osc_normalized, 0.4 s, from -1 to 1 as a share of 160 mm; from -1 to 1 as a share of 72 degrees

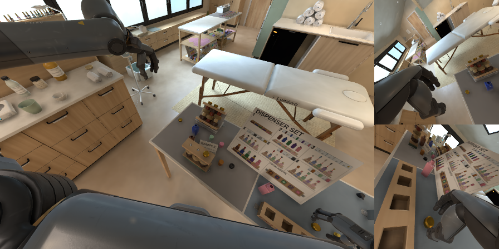R 197 -548 904, 0 0 -100, 88 47 0, 44, tips 17 16 124, 26 77 124, 6 77 124, -13 40 67. L 580 252 1293, 0 0 -100, -97 24 0, 41, tips 17 -18 123, 26 -75 124, 6 -75 124, -13 -40 67. Base. Camera 123 13 1576, 60 10 -79, 17 -99 0

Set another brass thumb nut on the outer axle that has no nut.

[-0.011, 0.009, -0.136, 0.000, 0.000, 0.000, 0.08, 0.000, 0.000, 0.000, 0.000, 0.000, 0.000, 0.000, 0.000, 0.000, 0.000, 0.000, 0.000, 0.000, 0.000, 0.000, 0.000, 0.000, 0.000, 0.15, 0.000, 0.000, 0.000, 0.000, 0.000, 0.000, 0.000, 0.000, 0.000, 0.000, 0.000, 0.000, 0.000, 0.000, 0.000]
